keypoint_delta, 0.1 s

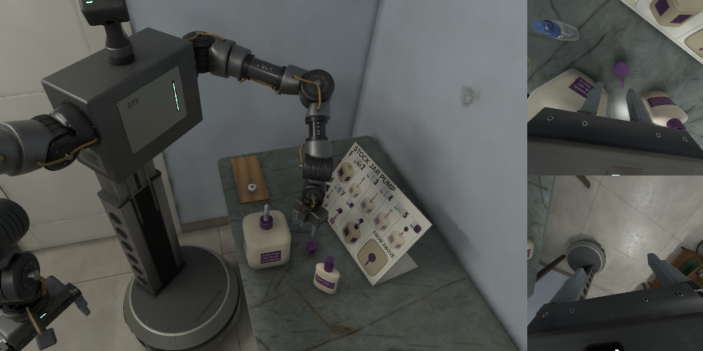R -387 724 299, 0 100 0, -56 0 -83, 110. L 155 1055 800, 1 100 0, 64 -1 -77, 42. Base. Camera 1189, 0 71 71, 100 0 0

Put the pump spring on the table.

R500500500 L474451500490501495504499505 B500500500
